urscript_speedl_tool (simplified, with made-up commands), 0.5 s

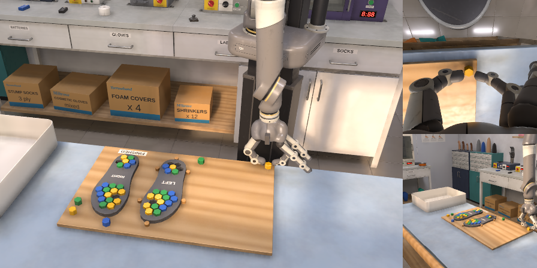R 234 827 1052, 10 99 -2, 97 -10 -24, 20, tips 0 -24 158, 30 125 157, 0 19 160, -30 125 157. Base. Camera 862, 1 56 83, 100 -1 0

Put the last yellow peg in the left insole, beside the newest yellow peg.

speedl(in_tool([0.000, 0.000, 0.005, 0.00, 0.00, 0.00]), a=5)
rq_move(240)
set_thumb([0.000, 0.000, -0.001])
set_index([0.000, 0.000, 0.000])
set_middle([0.000, -0.007, -0.002])
set_ring([0.000, 0.000, 0.000])
set_base([0.000, 0.000, 0.000])
